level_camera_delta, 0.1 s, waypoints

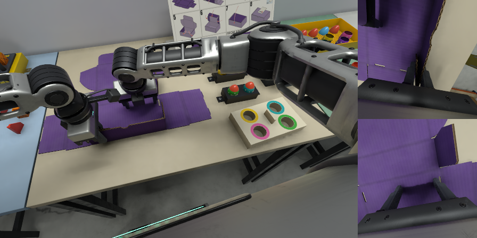R -126 461 363, -6 96 26, 97 0 24, 80. L -217 442 229, 4 100 4, 24 3 -97, 14. Base. Head -17 57. Camera 478, 0 84 54, 100 0 0

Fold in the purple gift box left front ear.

R500514500499500500501 L494502498499500499540 B500500500 E504497
